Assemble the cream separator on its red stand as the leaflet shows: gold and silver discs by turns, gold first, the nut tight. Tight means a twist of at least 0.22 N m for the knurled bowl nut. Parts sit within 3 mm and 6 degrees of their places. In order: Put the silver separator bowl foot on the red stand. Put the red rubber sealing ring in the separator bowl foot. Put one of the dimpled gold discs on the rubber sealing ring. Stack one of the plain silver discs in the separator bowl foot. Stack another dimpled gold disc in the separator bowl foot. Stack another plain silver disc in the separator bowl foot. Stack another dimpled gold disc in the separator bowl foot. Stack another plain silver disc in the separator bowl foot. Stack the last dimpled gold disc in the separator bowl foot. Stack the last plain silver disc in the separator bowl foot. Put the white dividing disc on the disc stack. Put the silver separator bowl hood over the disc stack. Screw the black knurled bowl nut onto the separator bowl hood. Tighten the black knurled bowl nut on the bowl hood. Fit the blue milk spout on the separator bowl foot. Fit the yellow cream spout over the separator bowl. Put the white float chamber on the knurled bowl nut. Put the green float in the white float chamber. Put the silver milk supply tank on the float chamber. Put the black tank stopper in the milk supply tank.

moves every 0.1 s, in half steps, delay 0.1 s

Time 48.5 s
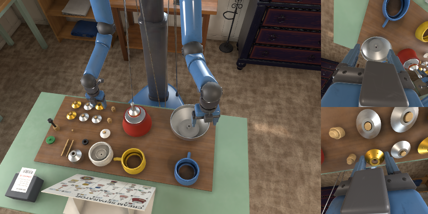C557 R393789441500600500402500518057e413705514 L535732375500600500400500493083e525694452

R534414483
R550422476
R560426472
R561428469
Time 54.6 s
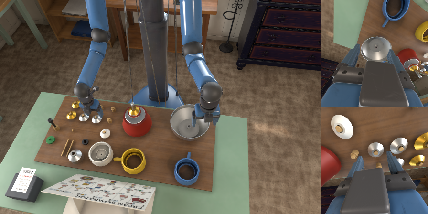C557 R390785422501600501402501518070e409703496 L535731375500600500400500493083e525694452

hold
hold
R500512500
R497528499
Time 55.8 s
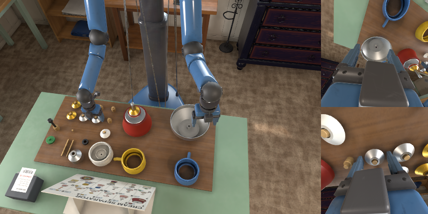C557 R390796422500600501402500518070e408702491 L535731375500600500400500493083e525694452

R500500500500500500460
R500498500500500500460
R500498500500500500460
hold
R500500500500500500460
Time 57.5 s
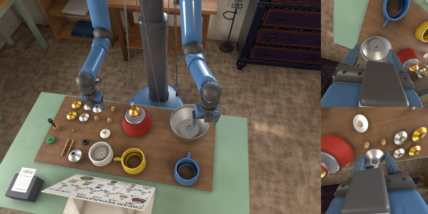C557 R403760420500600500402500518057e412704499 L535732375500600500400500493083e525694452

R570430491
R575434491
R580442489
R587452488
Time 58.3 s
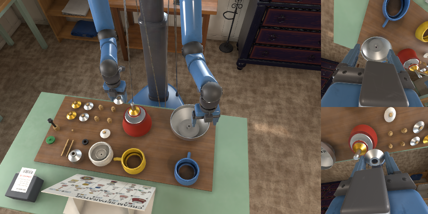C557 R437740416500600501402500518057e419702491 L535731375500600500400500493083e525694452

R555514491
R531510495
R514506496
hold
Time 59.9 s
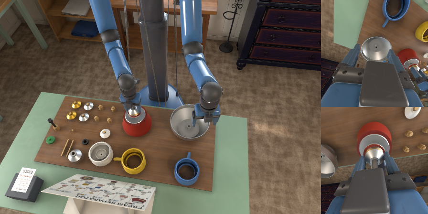C557 R450760413500600501402500518057e423701488 L535731375500600500400500493083e525694452

hold
R500500500500500500514
R500500500500500500513
hold
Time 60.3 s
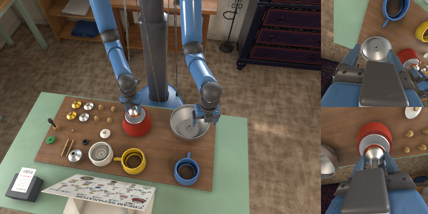C557 R450761413500600501402500518064e423701488 L535731375500600500400500493083e525694452

hold
hold
hold
R500486500
R500464500
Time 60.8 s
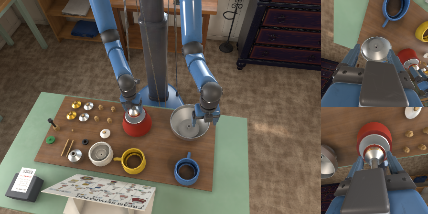C557 R450760413500600501402500518070e423701488 L535731375500600500400500493083e525694452

R498438501
R496416502
R480412504
R453426507
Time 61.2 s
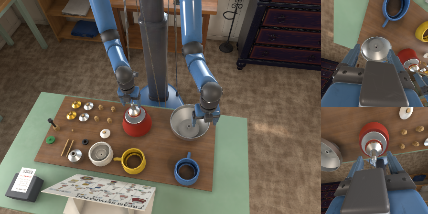C557 R449745413501600500402501517070e423701488 L535732375500600500400500493083e525694452

R425458513
R406496515
R400520515
R400528515
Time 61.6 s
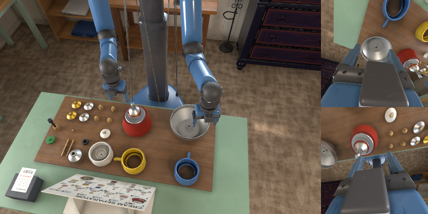C557 R432739416501600500402501518070e418702491 L535732375500600500400500493083e525694452

R401532517
R402534517
R404538516
R406542515
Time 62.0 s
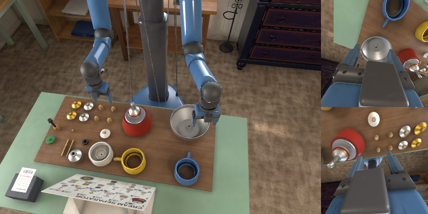C557 R410746419501600501402501518070e413704497 L535731375500600500400500493083e525694452

R406546515
R409552516
R414558514
R419564514
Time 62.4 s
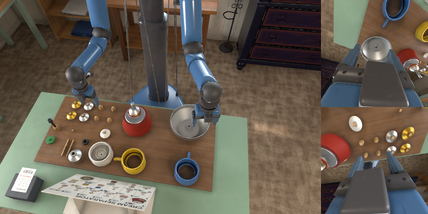C557 R390757423501600501402501518070e410704499 L535731375500600500400500493083e525694452

R421568513
R422568512
R420566511
R418564512
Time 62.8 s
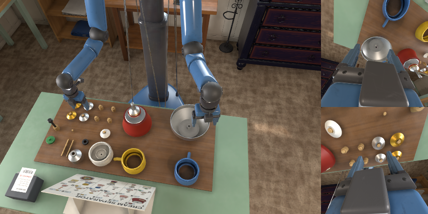C557 R372772425501600501402501518070e406703497 L535731375500600500400500493083e525694452

R418558512
R422552512
R437538510
R457522506
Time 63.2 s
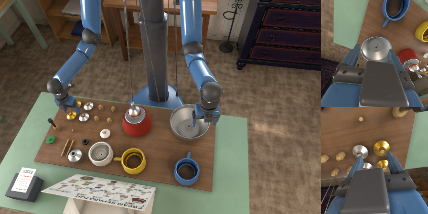C557 R355784428501600501402501518070e398701491 L535731375500600500400500493083e525694452

R477510503
hold
hold
hold
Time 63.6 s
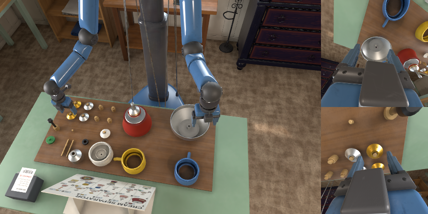C557 R350786429501600501402501518070e395700489 L535731375500600500400500493083e525694452

hold
R500514500
R498528501
R497536499
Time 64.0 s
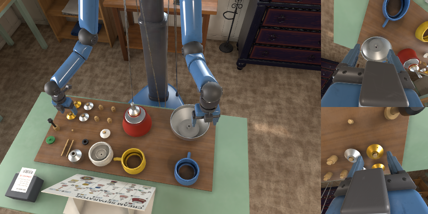C557 R350789429501600501402500518070e394699488 L535731375500600500400500493083e525694452

R499536498
R500526500
R500514500
R501506502
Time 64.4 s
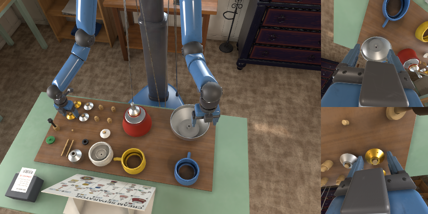C557 R350795428500600501402500518070e392697484 L535731375500600500400500493083e525694452

R501502502
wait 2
R500500500500500500460
R500500500500500500460
R500498500500500500460
hold
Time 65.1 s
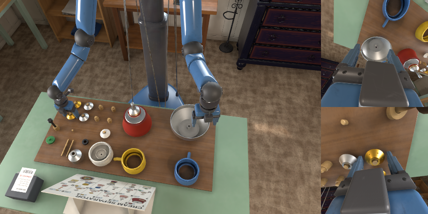C557 R350796429500600501402500518070e391697484 L535731375500600500400500493083e525694452

hold
R500500500500500500460
R500496500500500500490
R502478499500500500490
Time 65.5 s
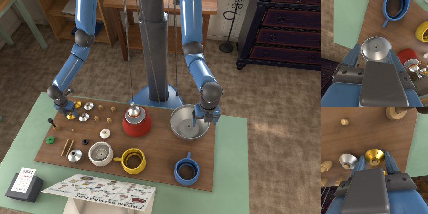C557 R350796429500600501402500518057e391697484 L535731375500600500400500493083e525694452

R508456499500500500490
R531438495
R556428493
R572428490
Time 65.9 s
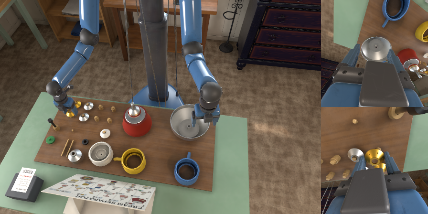C557 R355785428500600500402500518057e396700489 L535731375500600500400500493083e525694452

R578432490
R582434488
R581436486
R581440486
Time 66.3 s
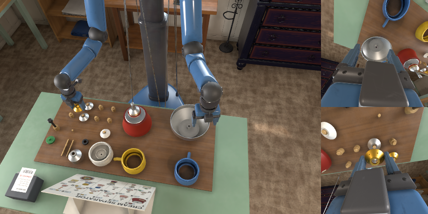C557 R372770425500600500402500518057e405703497 L535731375500600500400500493083e525694452

R584440487
R587440488
R590444487
R590448487
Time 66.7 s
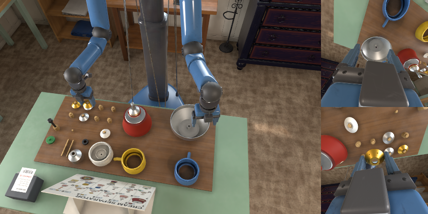C557 R391756423500600500402500518057e410704500 L535731375500600500400500493083e525694452

R590450487
R594452485
R596458484
R598464485
